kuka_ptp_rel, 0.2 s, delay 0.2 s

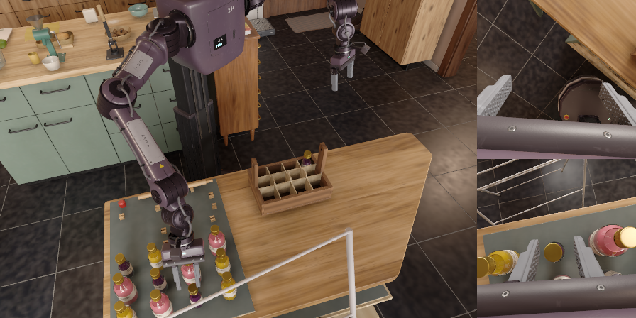R joints 81 70 -113 63 -37 -9 -51, 538 -653 159, 36 -35 -86, -67 -74 2, 42. L joints 115 65 -123 112 -70 -1 -47, 474 312 283, 17 0 -99, -3 -100 0, 110. Torso joints 893. Base. Camera 947 -859 1070, -48 52 -71, 77 64 -5

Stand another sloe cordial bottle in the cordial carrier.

R: PTP_REL {A1 -1.95, A2 -0.64, A3 0.15, A4 -0.59, A5 2.22, A6 0.71, A7 0.94}
